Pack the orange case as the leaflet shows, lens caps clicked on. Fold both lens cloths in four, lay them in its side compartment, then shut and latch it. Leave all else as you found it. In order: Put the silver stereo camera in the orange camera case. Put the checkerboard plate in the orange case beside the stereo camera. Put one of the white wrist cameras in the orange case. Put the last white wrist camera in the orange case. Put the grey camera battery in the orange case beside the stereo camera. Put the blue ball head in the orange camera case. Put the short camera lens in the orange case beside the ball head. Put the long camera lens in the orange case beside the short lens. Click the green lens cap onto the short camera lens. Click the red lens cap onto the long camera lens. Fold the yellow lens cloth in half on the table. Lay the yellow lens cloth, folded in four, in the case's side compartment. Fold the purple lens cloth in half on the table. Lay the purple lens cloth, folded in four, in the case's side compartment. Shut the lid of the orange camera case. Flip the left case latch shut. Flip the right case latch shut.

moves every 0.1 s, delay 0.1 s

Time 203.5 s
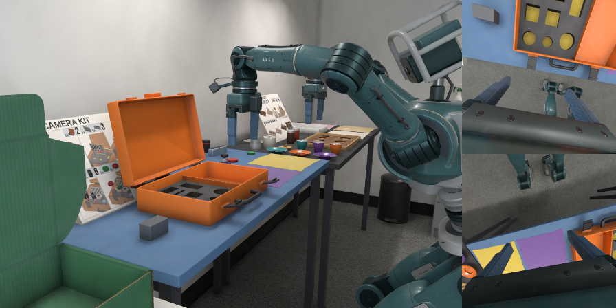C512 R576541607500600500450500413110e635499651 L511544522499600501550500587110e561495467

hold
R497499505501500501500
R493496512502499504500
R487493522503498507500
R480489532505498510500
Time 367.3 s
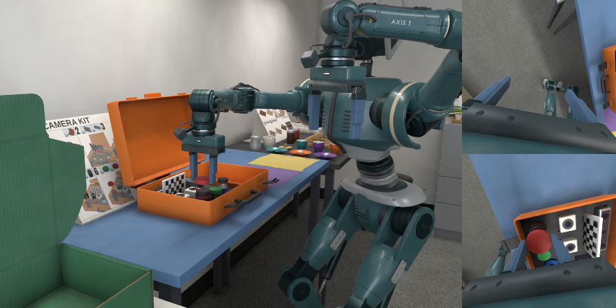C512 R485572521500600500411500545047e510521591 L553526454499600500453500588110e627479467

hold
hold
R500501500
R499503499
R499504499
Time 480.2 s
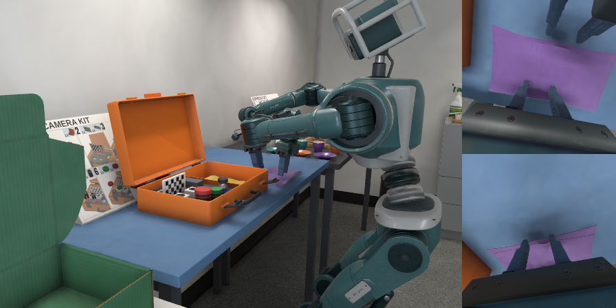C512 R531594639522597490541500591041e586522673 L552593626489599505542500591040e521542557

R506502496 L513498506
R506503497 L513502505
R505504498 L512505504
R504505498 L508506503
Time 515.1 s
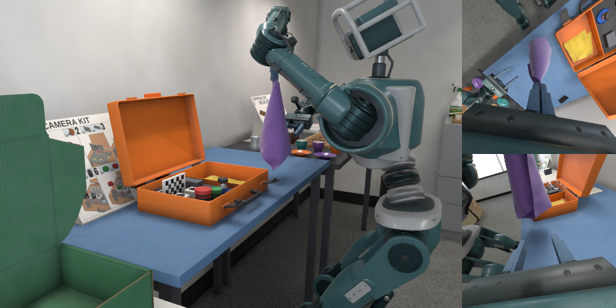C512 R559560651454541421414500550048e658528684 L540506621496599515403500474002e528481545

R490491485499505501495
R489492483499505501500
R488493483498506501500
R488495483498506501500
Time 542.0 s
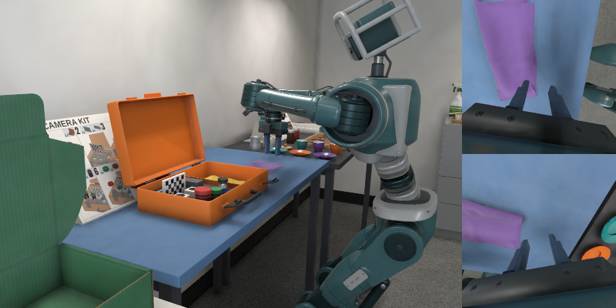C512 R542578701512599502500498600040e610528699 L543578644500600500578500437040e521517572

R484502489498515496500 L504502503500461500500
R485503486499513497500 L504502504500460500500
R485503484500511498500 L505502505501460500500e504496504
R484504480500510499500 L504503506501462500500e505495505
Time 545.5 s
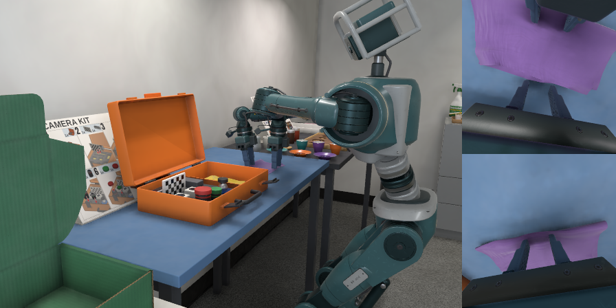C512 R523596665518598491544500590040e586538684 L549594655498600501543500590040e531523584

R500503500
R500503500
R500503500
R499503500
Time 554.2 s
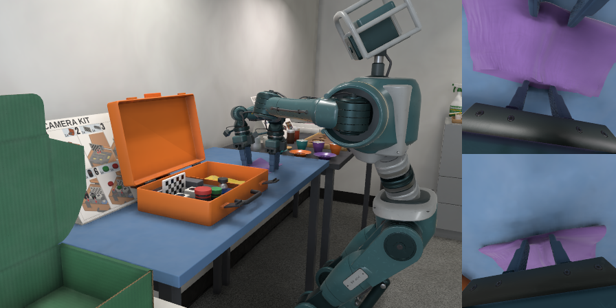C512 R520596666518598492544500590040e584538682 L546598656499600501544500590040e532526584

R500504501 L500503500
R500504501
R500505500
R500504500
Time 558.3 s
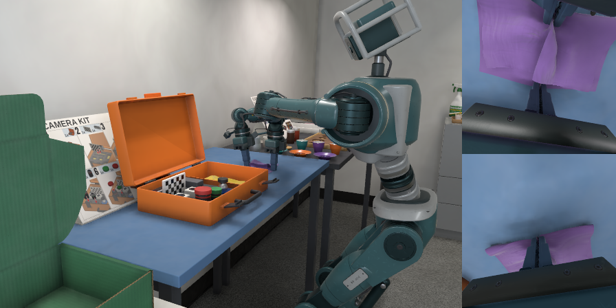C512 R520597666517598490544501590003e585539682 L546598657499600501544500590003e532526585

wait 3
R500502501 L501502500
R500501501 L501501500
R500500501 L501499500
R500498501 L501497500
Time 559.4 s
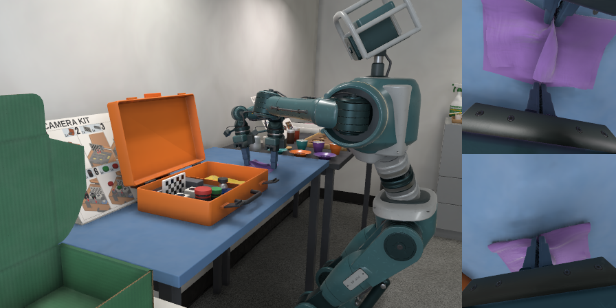C512 R520595666517598490544501590003e585538682 L546595656499600500544500590002e532525584

R500489500 L501490500
R499489500 L500490500
R499490500 L500490500
R499491500 L501491500
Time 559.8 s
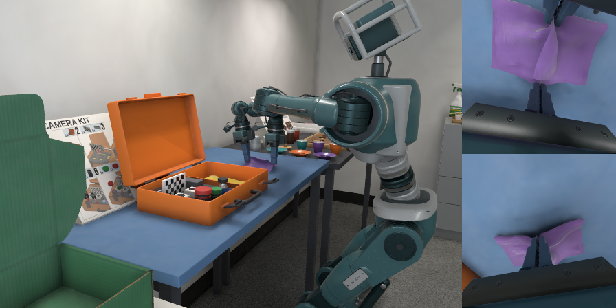C512 R520590666517598490544501590003e585536683 L546590656499600500544500590002e531523584

R500493500 L501493500
R500495500 L500495500
hold
hold
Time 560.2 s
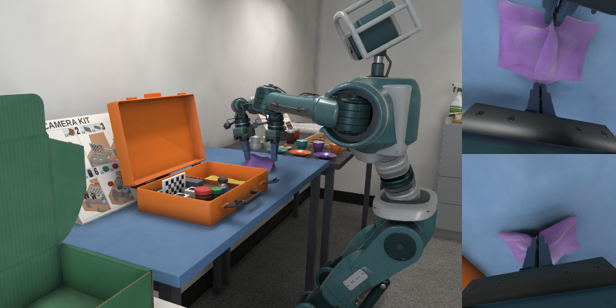C512 R520587666517598490544501590003e585534683 L546587657499600500544500590002e531521584

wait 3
R500496500 L500496500e501493500
R500491500501500500500 L500491500e500492498
R500486500 L500484500e500492499
R501482500501500501500 L500479500e500490498
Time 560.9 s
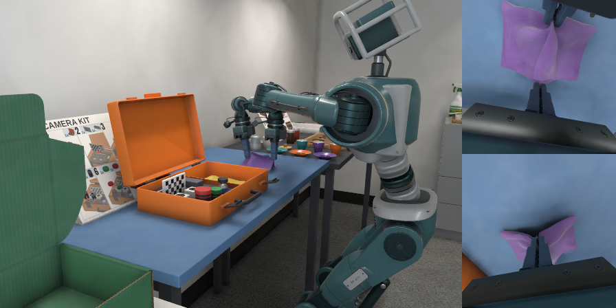C512 R520585666517598491544501590003e585533683 L546585657499600500544500590002e531519584

R501478500 L500476500e500487497
R501478500501500500500 L500476499500500499500e500487498
R500477499 L499475498
R500477498500501500500e499485499 L499474497500501500500e498493498
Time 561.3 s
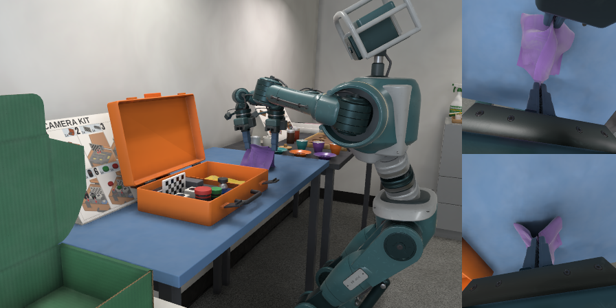C512 R521576666516598492544500590003e585529684 L546575656499600500544500590002e531514583

R500477498500502500500e500480500 L499475496500502500500e499487496
R500478498500502500500e500480499 L499478496500502500500
R500479497500504500500e502480499 L499479493500505500500
R501480495500507501500 L499481490500509500500
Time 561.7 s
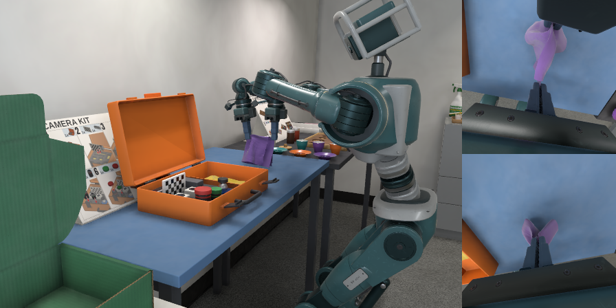C512 R521566665516598492546500589003e585521683 L546564655499600501546500589002e531508581

R503480492501510501500 L498482486500511501500
R505481490501512501500 L498484482501511501500
R505484489500511501500 L498487481501509501500
R504488490500509501500e505489502 L498490483500508500500
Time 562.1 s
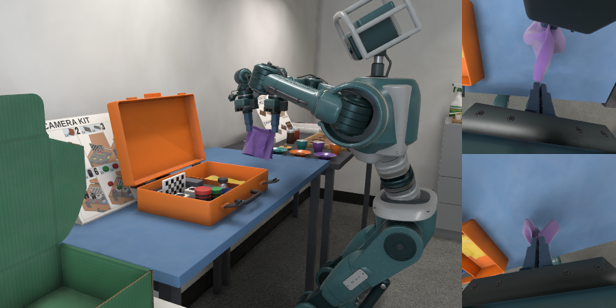C512 R522557662513599491558500581003e587515684 L545556649498600502559499581002e527503575

R503492492501506501500e504488501 L499493488500506500500
R503495495501504500500e502491500 L499496492500503500500
R501498498500502500500 L499498496
R500499500 L500500499499501500500
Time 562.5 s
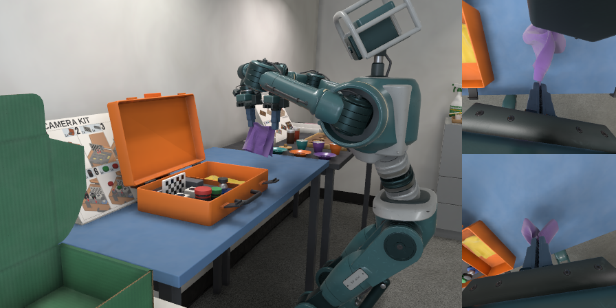C512 R524553658512599491566499575003e588511685 L545553643498600503566499575002e524501570

hold
hold
hold
hold
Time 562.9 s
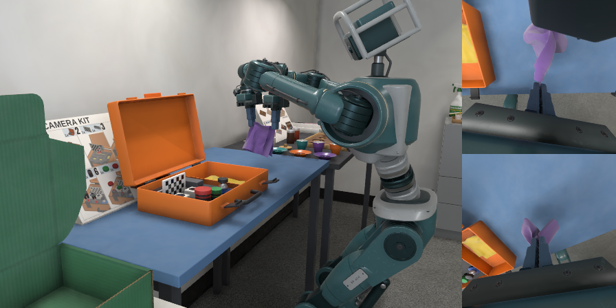C512 R524553658511599490566500575003e588511685 L545553643498600502566500575002e524501570

hold
hold
hold
R502500495500503500500 L499500494501502500500
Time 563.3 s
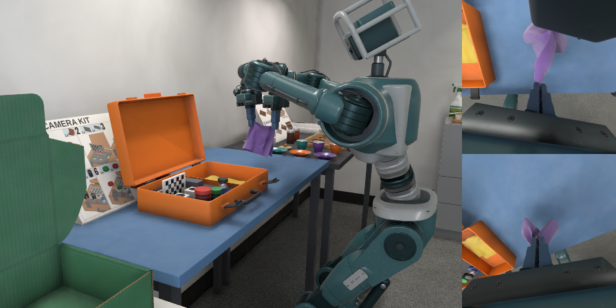C512 R524553658511599490566500575003e588511685 L545553643498600502566500575002e524501570

R503499491500506500500 L499499488501505501500
R504498486500509501500 L498498481500509501500
R506498481500512501500 L497498475500512500500
R506498478500514500500 L496498470500514500500
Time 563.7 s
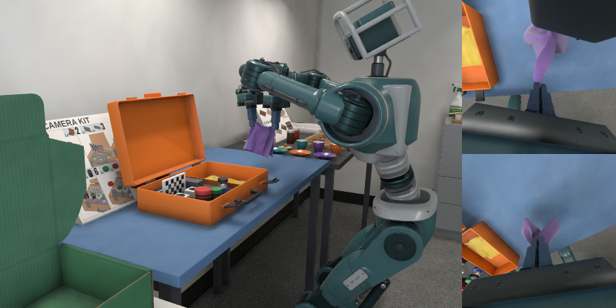C512 R525553655510599490572500569003e589510685 L544553638497600503572500569002e521501565

R506498476500515500500 L495498468500515500500e486498471
R507498475500515500500 L495498467500516500500e487498469
R508498474500515500500 L496498467501515500500
R507499473500515500500 L495499468501515500500
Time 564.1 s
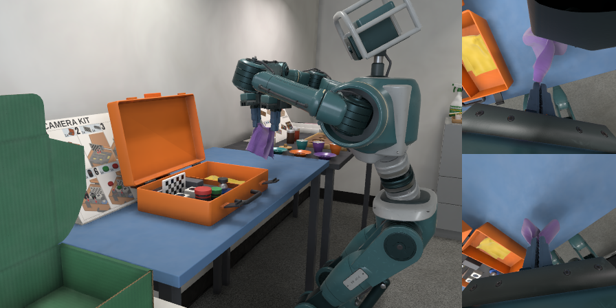C512 R528552644507599488586500551003e590509685 L542552624498600504586500551002e514501552

R507500472501515500500 L495500467500515500500
R507500471501515500500 L495500466500515500500
R508500470500515500500 L495500466500515500500
R508500468500515501500 L494500466500515500500
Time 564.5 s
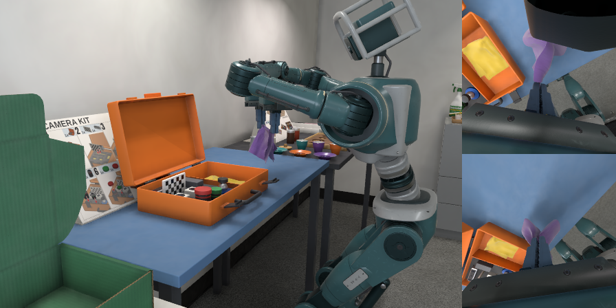C512 R532552632504599488595500530003e588507684 L540551609498600506595500530003e510503537

R508499467501515500500 L494499465500515500500e497504463
R508499466501516500500 L495499464500515500500
R508500465500516500500 L495500465500515500500
R507500465500515500500 L494500466500515500500
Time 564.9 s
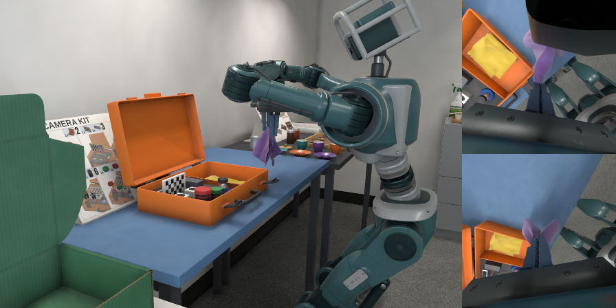C512 R536552617501599489600500507003e585503679 L538551593500600507600500507003e508506521

R506500464500515500500 L493500466500515500500
R506500464500515500500e489486479 L492500466500515500500
R506500465500515500500 L492500467500515500500
R504500466499514500500e492479474 L492501470500514500500
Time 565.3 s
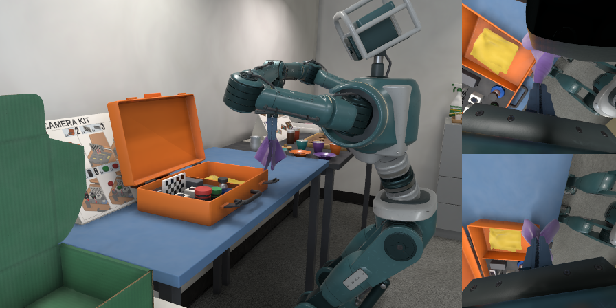C512 R539552601498599489599500484003e580498671 L535551578501600508599500484003e510511504

R504500466499513500500e505452463 L492502472499513500500
R503500470500512501500e516437452 L493501474499512500500
R501499474500511501500e519446450 L494500477500511500500
R500499481499509500500e514466461 L494501483500509500500
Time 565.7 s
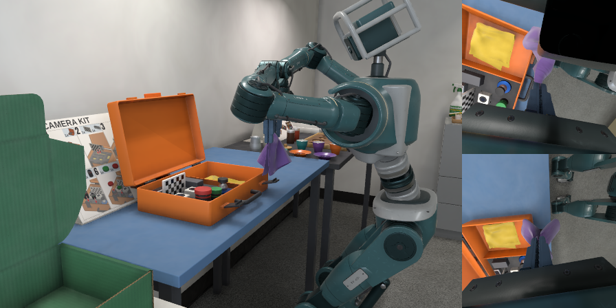C512 R541552587496599490593500464003e582480654 L532552565503600507593500464003e515515490

R499500487499506500500e509481474 L495502489500506500500
R500500493499503501500e505491486 L498501495500503500500
hold
R500500500500500500500 L500499500
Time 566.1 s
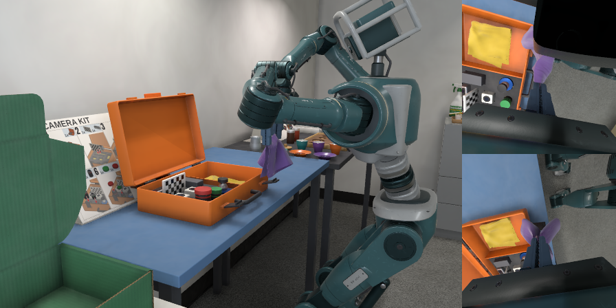C512 R541552580495599490589500455003e586469642 L530552559503600507589500455003e519517483

hold
hold
hold
hold
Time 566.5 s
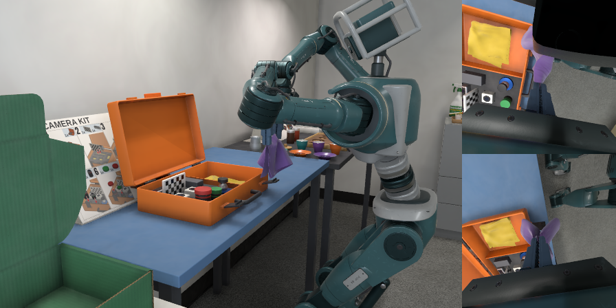C512 R541552580495599490589500454003e586470641 L530552559503600507589500455003e519517483

hold
hold
hold
hold
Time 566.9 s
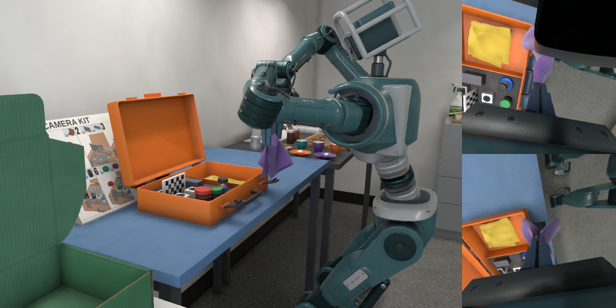C512 R541552580495599490589500455003e586470641 L530552559503600507589500455003e519517483

hold
hold
hold
R502500499499500497500 L501500499498501498500
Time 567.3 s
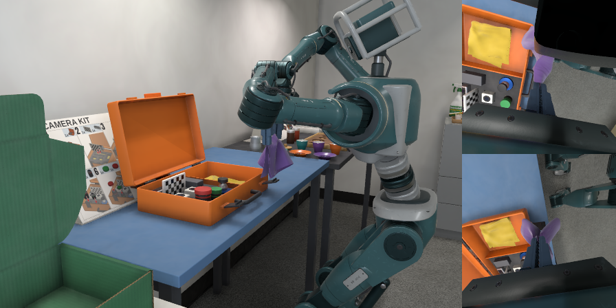C512 R541552580495599490589500455003e586470641 L530552559503600507589500455003e519517483

R504501498498500495500e498502499 L502499498497501495500
R505502498496500492500e498501498 L503500497496500492500
R506502496495500490500e496503499 L505502496495500490500
R506503496495500489500e493506500 L506503497494500489500
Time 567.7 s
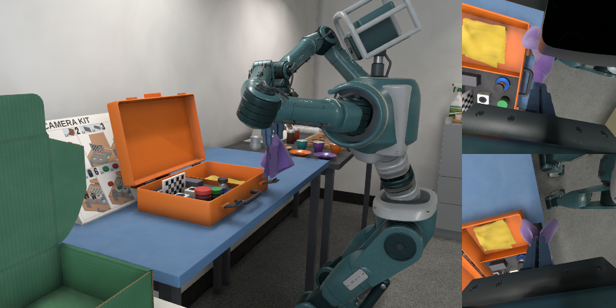C512 R543553580502599487589492455003e585470641 L531552558510599503589492454003e518517484

R505505497495500490500e491510503 L504504497494500490500
R502507499495500491500e490513506 L502507498495500491500
R501509500495500492500 L501509499496500492500
R500511500497500494500 L500511500497500494500
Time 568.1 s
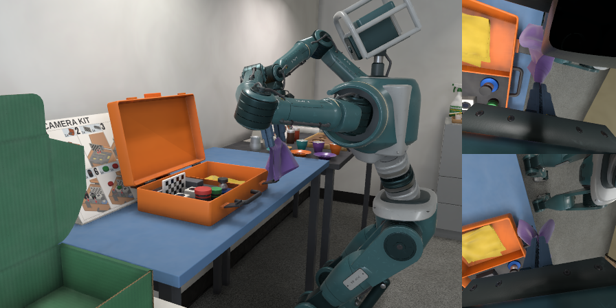C512 R545555579518596479586475456003e582474642 L532554557525597495586475456003e516518487

R500512501498500495500 L500511500497500496500
R500510500 L501509500498500497500
R500507500499501498500 L500507500499500498500
R500503500
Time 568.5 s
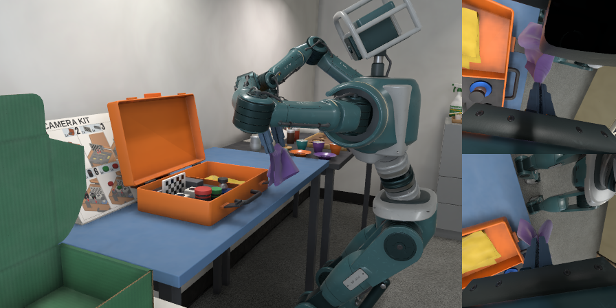C512 R545559579525594476584466457003e578479644 L533559557533594491584466457003e515521488

R500501500500500500500 L500501500
hold
hold
hold
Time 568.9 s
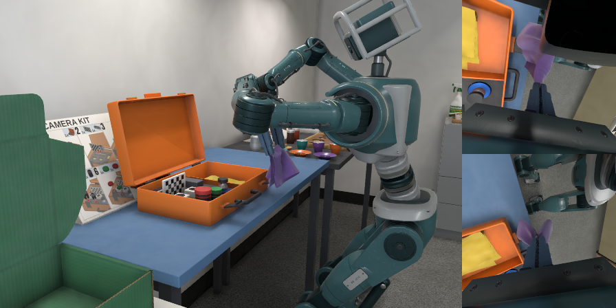C512 R545560579526593475584466457003e577480644 L533560557533594490584466457003e515521488

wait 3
R497500501499500499500 L497501502500500499500
R493502503 L494502504500500498500
R489504506498500498500 L489504506499500497500
R486505508498500497500 L486505507498500497500
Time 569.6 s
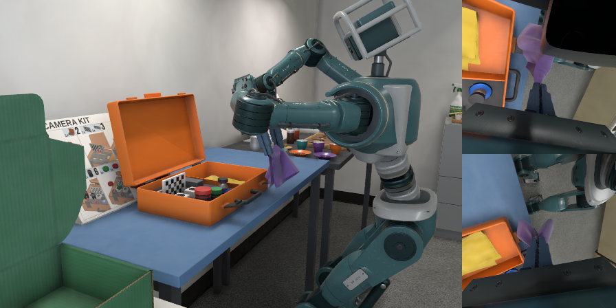C512 R544560579526593474583465457003e576481644 L531560558535593490583465457003e515521489

R484505509499500497500 L484505509499500497500e495498511
R483505509499500498500 L483505509499500498500e495498511
R483504509499500499500 L483504509
R483504510500500499500 L483505509500500499500
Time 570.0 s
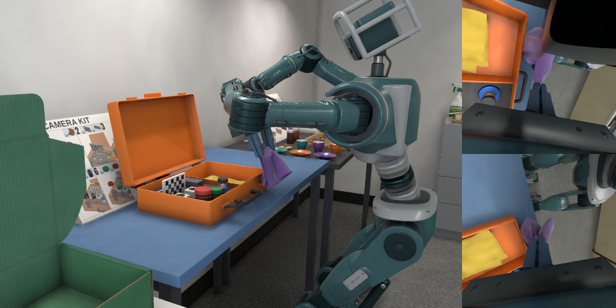C512 R537563583530591472582460458003e573487645 L524562562539591488581460458003e512522494

R483505510 L483505509
R483507509 L483506509
R483508509 L483507509
R484508509 L483508509
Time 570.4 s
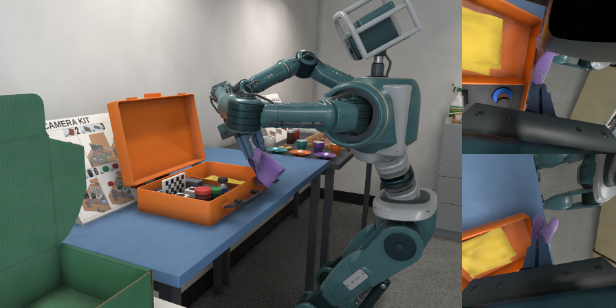C512 R529565587531591472581459458003e570492644 L517564566540591488581459458003e510523499

R484509508 L484510508
R485510508 L486511508
R486512507 L486512507
R487514507 L487514507
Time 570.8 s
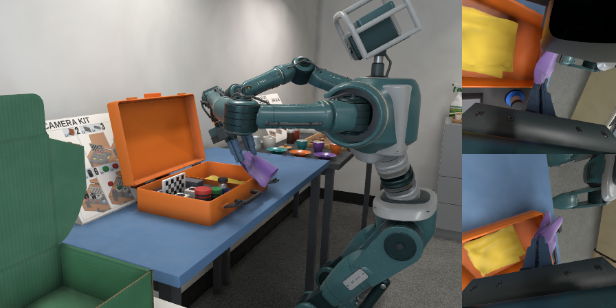C512 R522569590531591472581459459003e567498642 L509569569540591488581459458003e509525504

R488515506 L488515506
R489515506 L489515506500500501500
R490516506501500501500e495520501 L490516506500500502500
R491517505501500502500 L490517505501500502500
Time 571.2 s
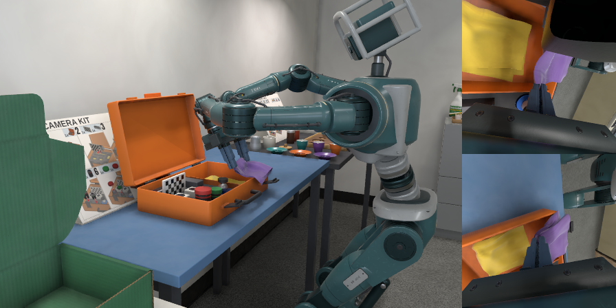C512 R516575593531591472581459459003e564505640 L504575572540591488581459458003e508527508

R492515505501500503500 L492515504501500502500
R493512503502500503500 L494512503502500503500
R495508502 L495509503
R497506502501500502500 L497505501501500502500
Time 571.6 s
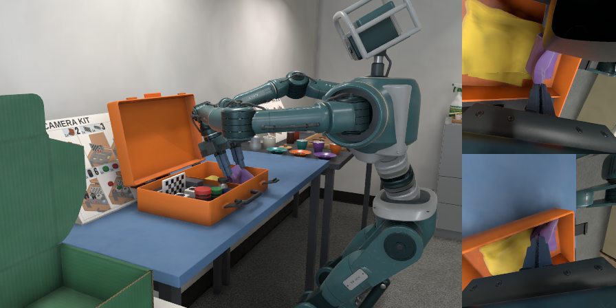C512 R512582595528592474583463458003e563511640 L500582574536593490582463457003e507530509

L498503501e500496499
Le500497500
Re499503502 L500499500
hold
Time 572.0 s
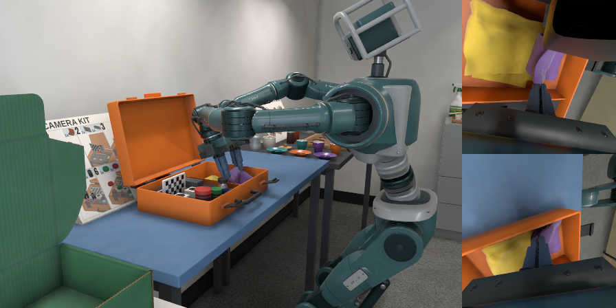C512 R512583596526593474583465458003e563512640 L499583575534593490583465457003e507529510

hold
hold
R499500500
R498501501 L498501501
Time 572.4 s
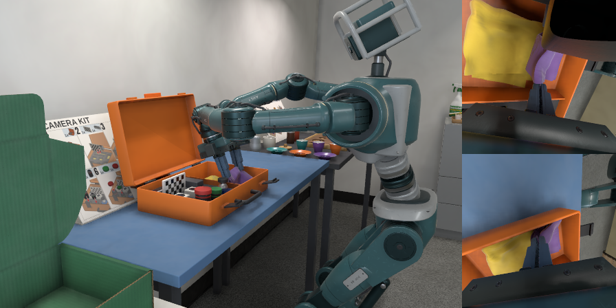C512 R512583596526593474584465458003e562512641 L499583574535593490583465457003e507530509

R497503501 L497502502
R496503502500501500500 L497503502
R496503502 L496503502500499500500
R497503502 L496503502
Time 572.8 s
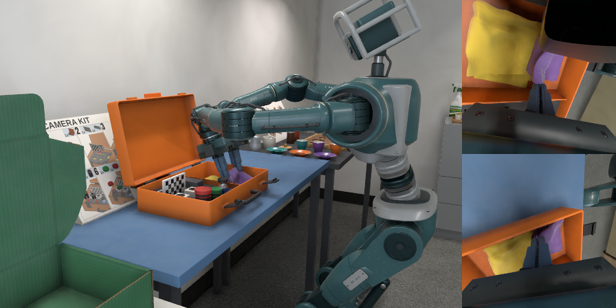C512 R510584596526593474583465457003e562514640 L498584575535593490583465457003e507530510

R497503503 L496503502
R496503503 L496503502
R495503502 L496503503
R495503502e498511498 L496503502
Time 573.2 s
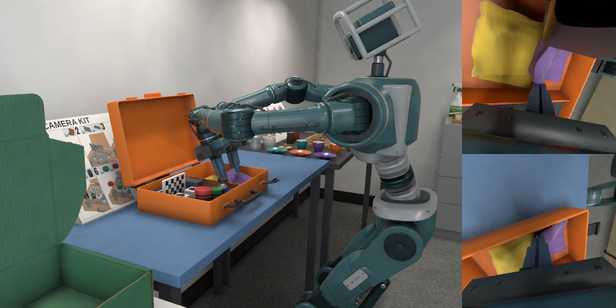C512 R509586597526593474583465457003e562516639 L496585576535593491583465458003e507531512

R496503502 L496503502
R496503502 L496504502
R496503502 L495504502
R496503503 L495503502500500501500
